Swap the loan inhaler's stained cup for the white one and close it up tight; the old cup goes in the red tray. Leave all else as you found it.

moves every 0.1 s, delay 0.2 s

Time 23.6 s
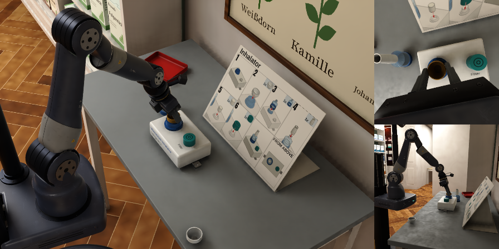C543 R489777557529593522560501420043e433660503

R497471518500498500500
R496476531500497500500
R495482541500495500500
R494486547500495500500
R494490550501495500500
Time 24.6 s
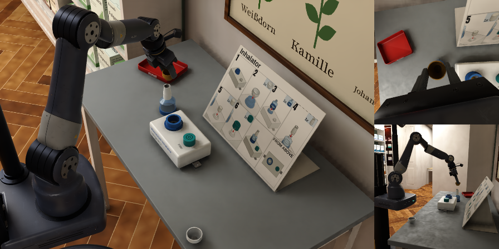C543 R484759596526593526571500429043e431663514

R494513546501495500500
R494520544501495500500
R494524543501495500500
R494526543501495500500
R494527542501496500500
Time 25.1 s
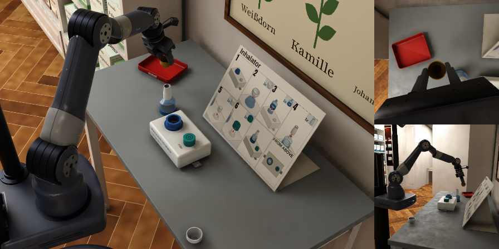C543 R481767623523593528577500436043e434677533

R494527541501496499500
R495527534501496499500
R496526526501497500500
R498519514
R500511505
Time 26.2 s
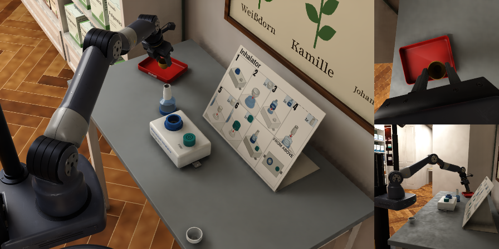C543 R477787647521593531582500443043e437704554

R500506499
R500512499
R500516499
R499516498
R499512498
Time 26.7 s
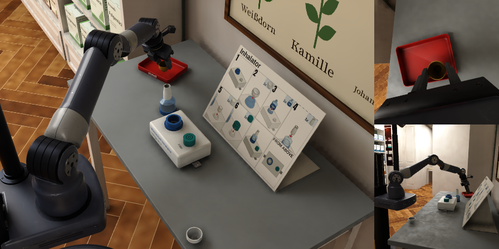C543 R477791647521593530582500443043e437706554

R499507499
R500503499
hold
R500499499500500500519
hold
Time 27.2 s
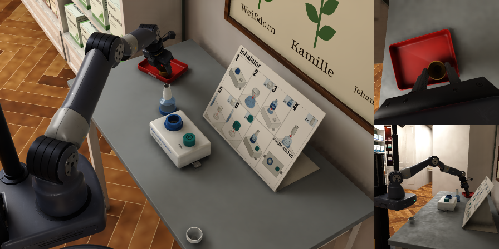C543 R477797647521593530582500443043e438709556

hold
hold
hold
hold
R498494497
R497487494
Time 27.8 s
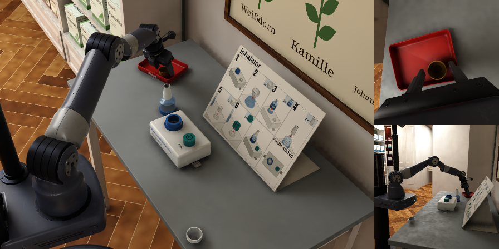C543 R477797647521593530582500443062e438709556

R496477490
R497471484500501500513
R501468475500504500500
R506469466500507500500
R509471460500508501500
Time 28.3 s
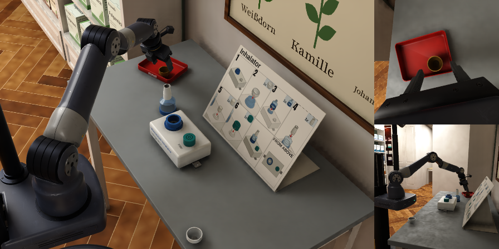C543 R476786642521593530581500442073e436700552

R511473457500509501500
R512473455499510500500
R511474455499510500500
R511478453499510501500
R511483452499510501500
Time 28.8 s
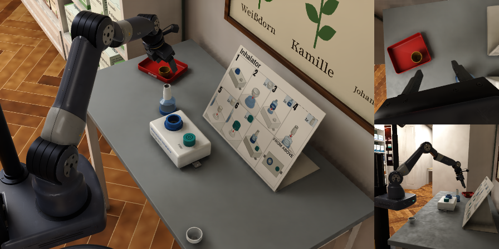C543 R482771620526593526570501429075e435680536

R511490451500510500500
R511495449500511500500
R511499447499511501500
R510501447499511501500
R510503447499511500500
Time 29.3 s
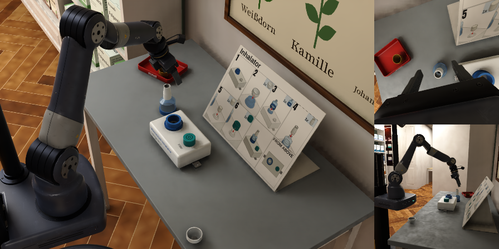C543 R488765593529593521555502416075e433667519

R509504447499511500500
R509504447500511501500
R508504448500510501500
R508505447499510500500
R507505447499511500500
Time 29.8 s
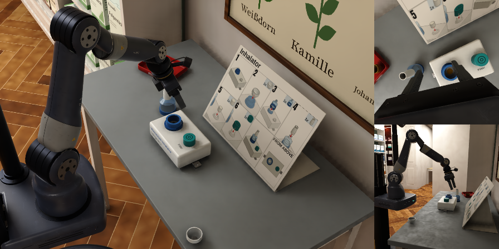C543 R493767564532594515537502407075e432660505

R507505447499511501500
R507505446499511500500
R506505447499510500500
R506506447500510500500
R506507447500510500500
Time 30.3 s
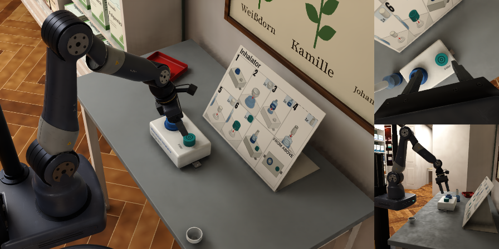C543 R497770535533594507517501401075e430656494

R505509447499510501500
R504510448499510501500
R504511447499510500500
R504511447499510500500
R504511448499510500500
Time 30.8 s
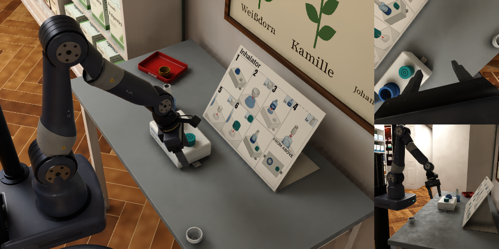C543 R500775507533594501498502400075e429655485

R504512448499510500500
R503512449499510500500
R503511448499510501500
R502511449499509501500
R502511450499509500500
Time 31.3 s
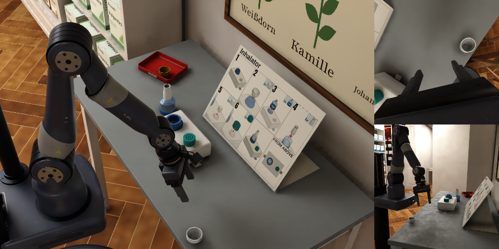C543 R501781478532595494479501402075e434656479

R502510453499509500500
R502507465499507500500
R502504478499504500500
R501501489
hold
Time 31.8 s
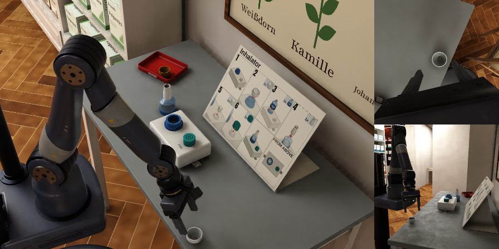C543 R502787455530595489465500406075e441658470

R500500500500500500500
hold
hold
hold
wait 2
R500500501
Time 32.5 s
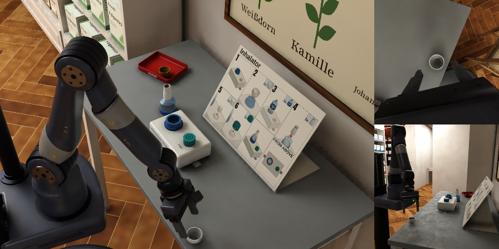C543 R502787453530595489464500407075e442659469

hold
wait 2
R501504499500500500492
R503508498
R505514497
R506519496
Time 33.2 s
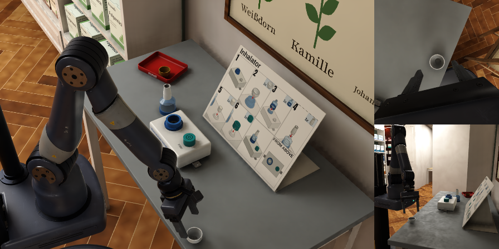C543 R502788454530595489464500407075e443659469

R507518497
R506514498
R503509499
R501505499
R500502499
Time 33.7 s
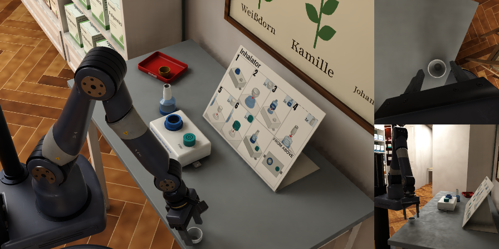C543 R506796452530595489464500407067e453664467

hold
hold
R499500500500500500474
hold
R500499500
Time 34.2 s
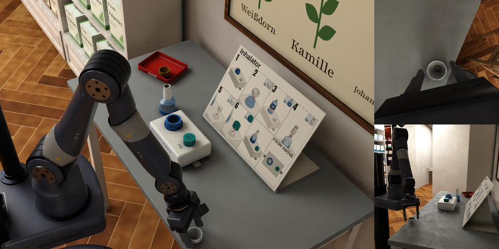C543 R506798452530595489464500407067e454665466

R500499500
hold
hold
hold
R500500500500500500496
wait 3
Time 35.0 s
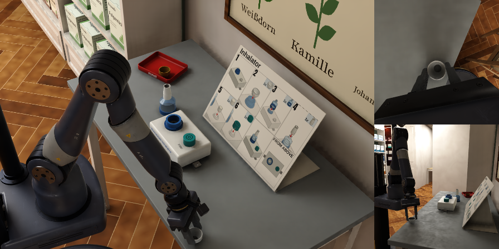C543 R506798452530595489464500407044e454665466

hold
R499495501
R499490503500499500500
R500484513500496500500
R501481524500494500500
R502480536500491500500
R502482545500489500500
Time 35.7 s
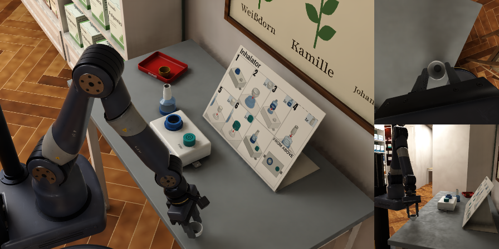C543 R506793456530595490468500405043e451663468

R501482550501487500500
R500482551501487501500
R499482550501487500500
R498483551501487500500
R496482550501487500500
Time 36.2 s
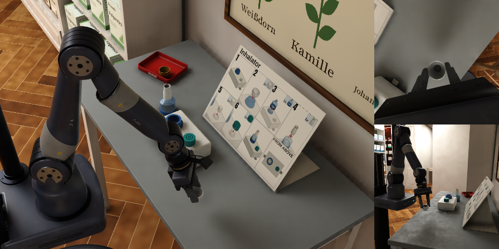C543 R507783481531595496489499401043e441658478

R495482550500486500500
R493482550500486500500
R493483550501487500500
R491487550501487501500
R489491549501486501500
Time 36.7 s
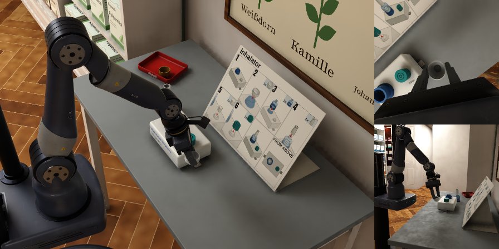C543 R504773509532595504514499401043e432656485

R486495550501486500500
R485498550501486500500
R484500550501485500500
R482501549501485500500
R482502546501487500500
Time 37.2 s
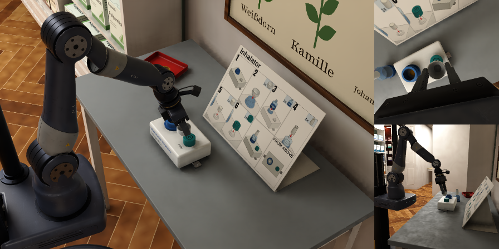C543 R497769536529595512540499408043e430656491

R484503539500489501500
R489503527500492501500
R494504513501495500500
R497502505
hold
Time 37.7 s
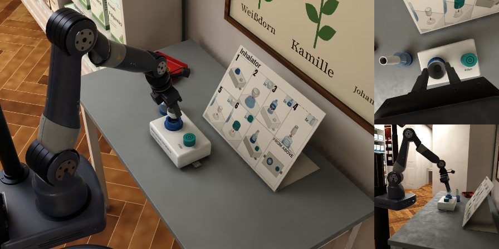C543 R489771557526595517557500418043e431658500

hold
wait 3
R500499498
hold
hold
R500500499
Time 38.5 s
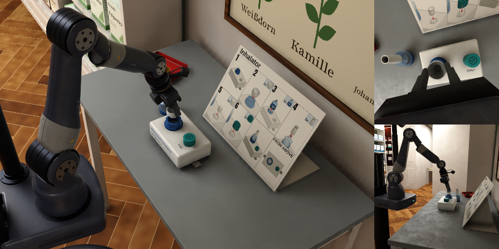C543 R489771557526595518558500419043e431658500

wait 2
R500503499
R500506499
R500510499
R500513499
R500512500
R500509499
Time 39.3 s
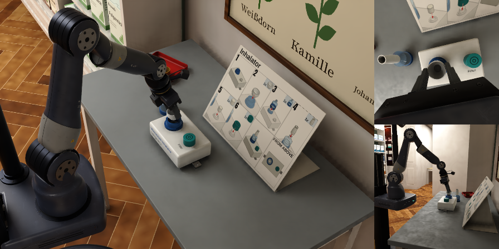C543 R489774557526595518558500419043e432659502

R500505499
R500503499
hold
R500500499500500500519
hold
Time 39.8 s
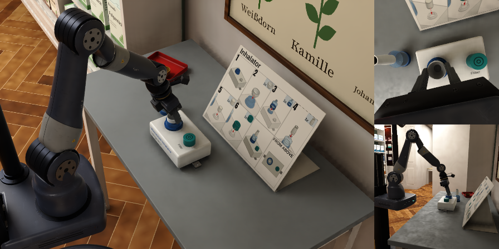C543 R489779557526595518558500419043e435661504

hold
hold
hold
hold
R498495498
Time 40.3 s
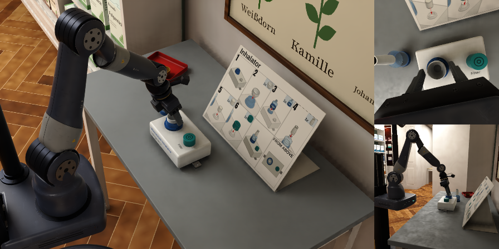C543 R489779557526595518558500419062e435661504

R497489498
R495483501499500501500
R494479506498499502528
R494482517497498504500
R494486529496497506500
R494491539494495507500
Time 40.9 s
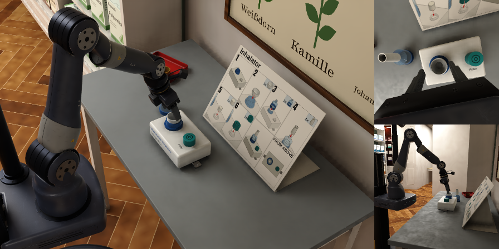C543 R487772558524595517559500419064e431659502

R494494543493495508500
R493497544493495509500
R493498542493495509500
R494501537494495507500
R495503531496496506500
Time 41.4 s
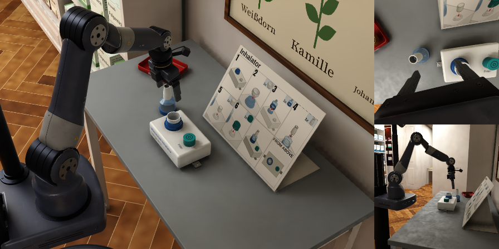C543 R484768579510599507565499424090e436666515

R497504519498498504500
R499503508499499502500
R499501502
hold
hold
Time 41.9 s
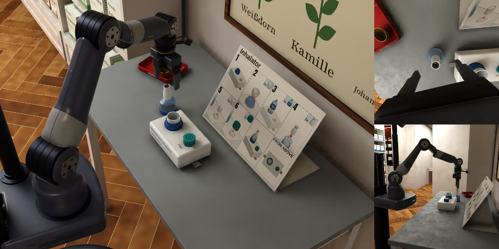C543 R482769594500600500570500428090e441675528

R500499499
R500500499500500500488
R500505499
R500511500
R500521500
R500530499
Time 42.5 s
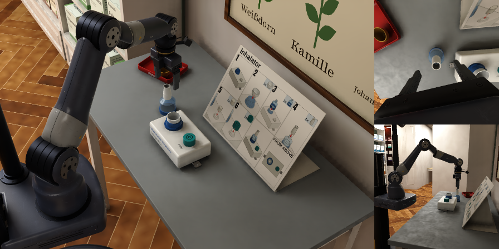C543 R482771594500600500570500428080e441676528

R500535499
R500534499
R499529499
R499523499
R499514499
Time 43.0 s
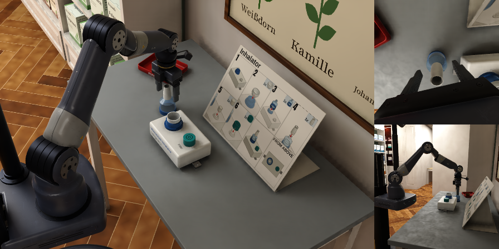C543 R482787594500600500570500428078e444682534

R500506499
hold
hold
R500499499501500500467
hold
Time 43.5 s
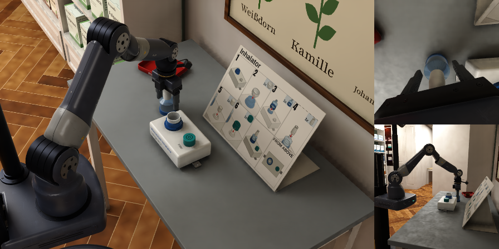C543 R482794594500600500570500428078e446685536

hold
R499499499
hold
hold
hold
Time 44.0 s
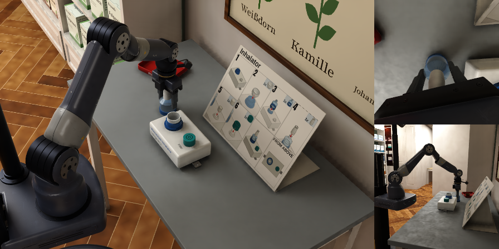C543 R482794594500600500570501428059e446685536

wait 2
R500494499
R500486498
R500474495
R501463492500501500500
R502456488499502500500
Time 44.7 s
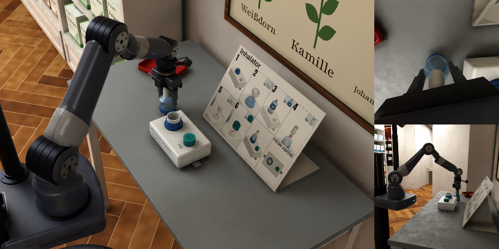C543 R482790594500600500570501428058e445684535

R502454483499503500500
R504457476500504500500
R505463469500505500500
R506472463500507500500
R508481457500508500500
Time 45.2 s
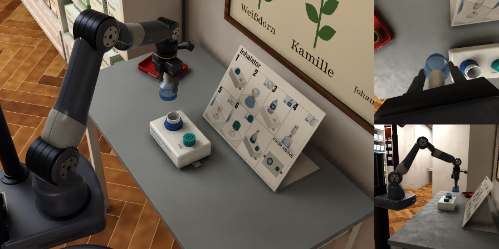C543 R484767585500600501566500425058e441672523

R509491454499508500500
R508499454499507500500
R506507463500506500500
R504513474500504500500
R502517487499502500500
